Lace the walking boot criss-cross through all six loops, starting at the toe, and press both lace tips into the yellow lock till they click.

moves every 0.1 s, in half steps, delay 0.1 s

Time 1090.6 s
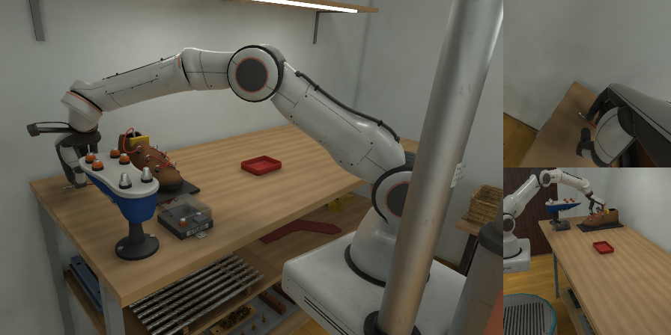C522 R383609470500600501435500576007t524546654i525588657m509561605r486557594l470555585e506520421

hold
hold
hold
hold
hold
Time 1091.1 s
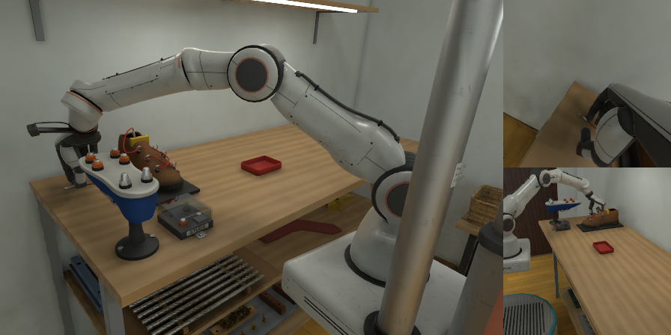C522 R383609470500600501435500576007t524546654i525588657m509561605r486557594l470555585e506520421

hold
hold
hold
hold
hold
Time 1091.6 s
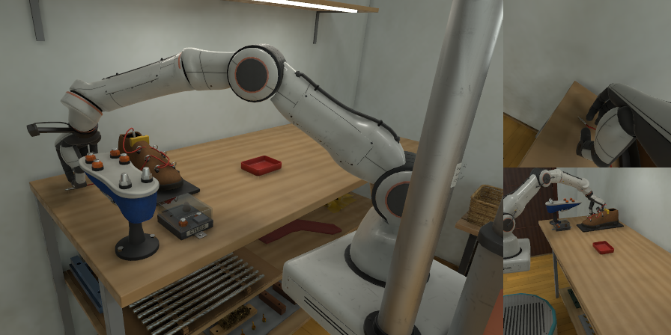C522 R383609470500600501435500576007t524546654i525588657m509561605r486557594l470555585e506520421

hold
hold
hold
hold
hold
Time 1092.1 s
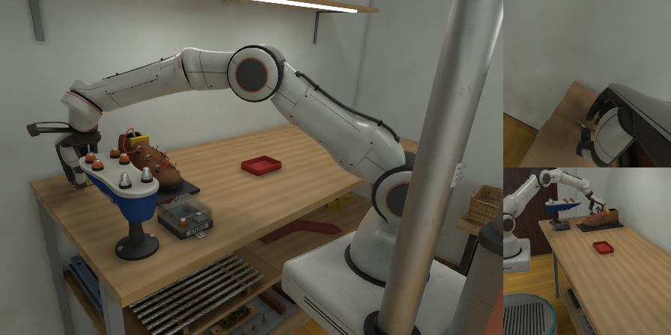C522 R383609470500600501435500576007t524546654i525588657m509561605r486557594l470555585e506520421

hold
hold
hold
hold
hold
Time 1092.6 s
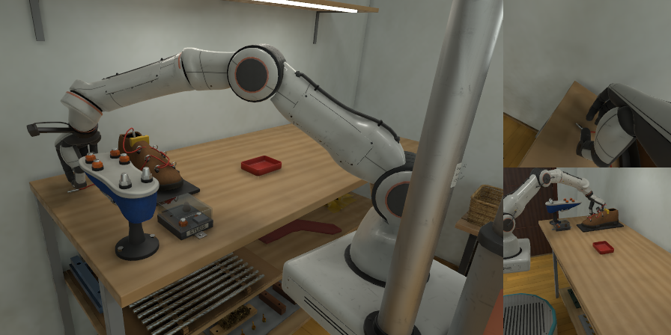C522 R383609470500600501435500576007t524546654i525588657m509561605r486557594l470555585e506520421

hold
hold
hold
hold
hold
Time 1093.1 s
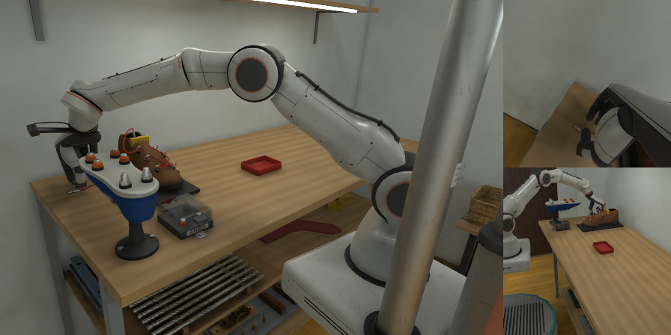C522 R383609470500600501435500576007t524546654i525588657m509561605r486557594l470555585e506520421

hold
hold
hold
hold
hold
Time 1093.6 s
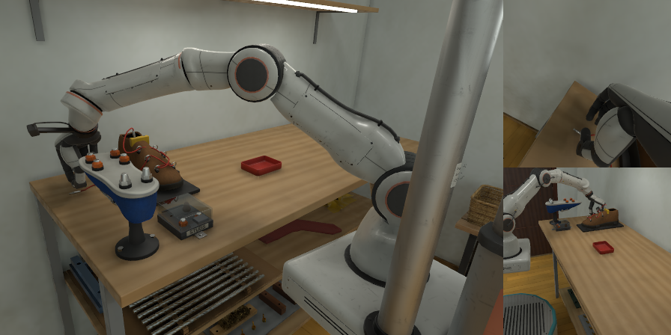C522 R383609470500600501435500576007t524546654i525588657m509561605r486557594l470555585e506520421

hold
hold
hold
hold
hold
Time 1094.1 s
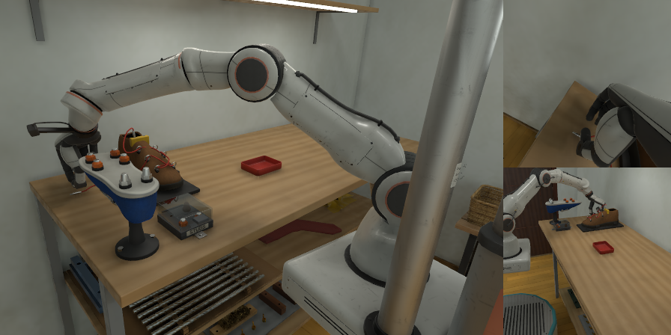C522 R383609470500600501435500576007t524546654i525588657m509561605r486557594l470555585e506520421

hold
hold
hold
hold
hold
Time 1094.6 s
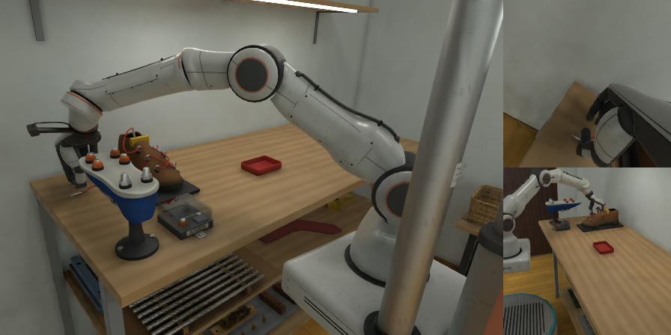C522 R383609470500600501435500576007t524546654i525588657m509561605r486557594l470555585e506520421

hold
hold
hold
hold
hold
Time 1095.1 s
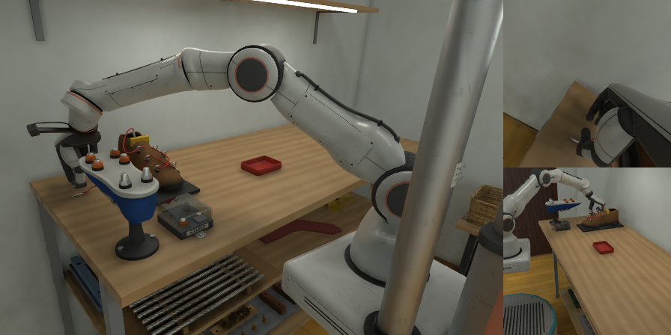C522 R383609470500600501435500576007t524546654i525588657m509561605r486557594l470555585e506520421

hold
hold
hold
hold
hold
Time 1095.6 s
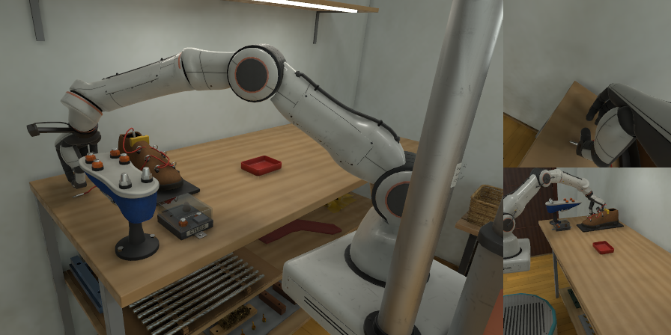C522 R383609470500600501435500576007t524546654i525588657m509561605r486557594l470555585e506520421

hold
hold
hold
hold
hold
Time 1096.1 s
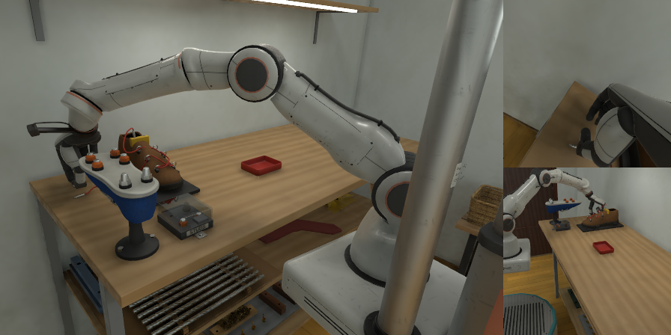C522 R383609470500600501435500576007t524546654i525588657m509561605r486557594l470555585e506520421

hold
hold
hold
hold
hold
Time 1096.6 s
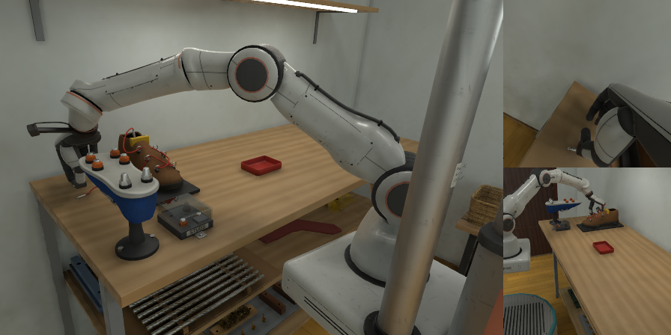C522 R383609470500600501435500576007t524546654i525588657m509561605r486557594l470555585e506520421

hold
hold
hold
hold
hold
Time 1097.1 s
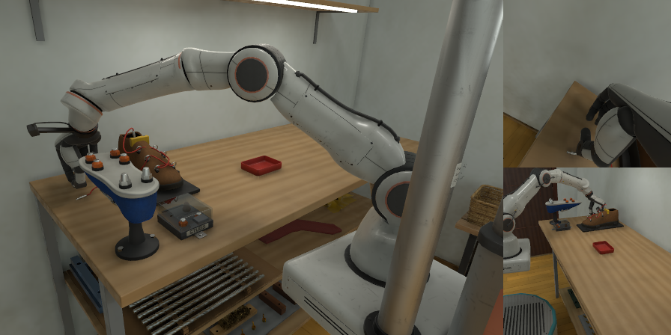C522 R383609470500600501435500576007t524546654i525588657m509561605r486557594l470555585e506520421

hold
hold
hold
hold
hold
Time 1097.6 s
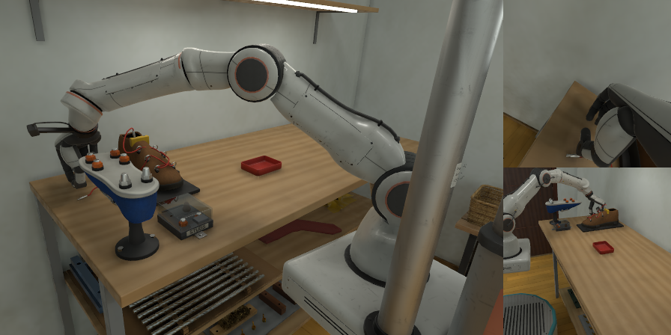C522 R383609470500600501435500576007t524546654i525588657m509561605r486557594l470555585e506520421

hold
hold
hold
hold
hold
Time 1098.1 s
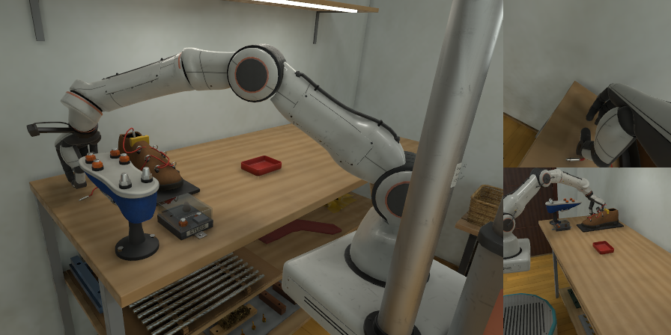C522 R383609470500600501435500576007t524546654i525588657m509561605r486557594l470555585e506520421

hold
hold
hold
hold
hold
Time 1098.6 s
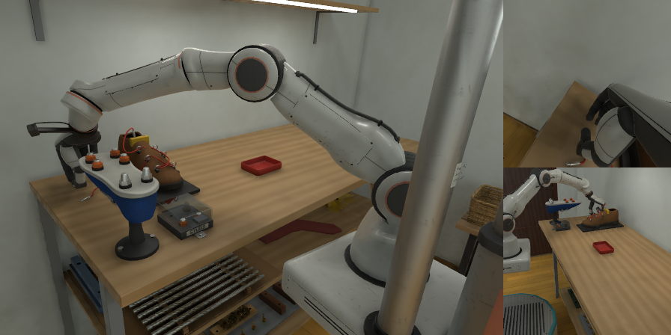C522 R383609470500600501435500576007t524546654i525588657m509561605r486557594l470555585e506520421

hold
hold
hold
hold
hold
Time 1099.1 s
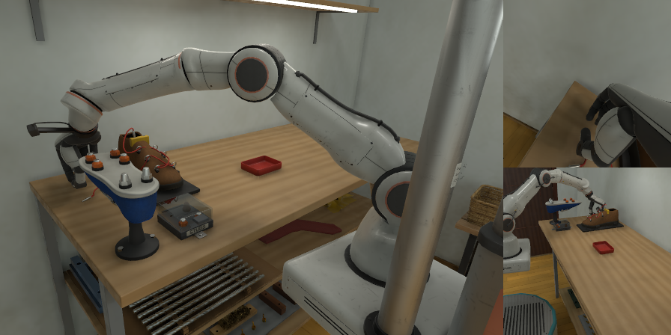C522 R383609470500600501435500576007t524546654i525588657m509561605r486557594l470555585e506520421

hold
hold
hold
hold
hold
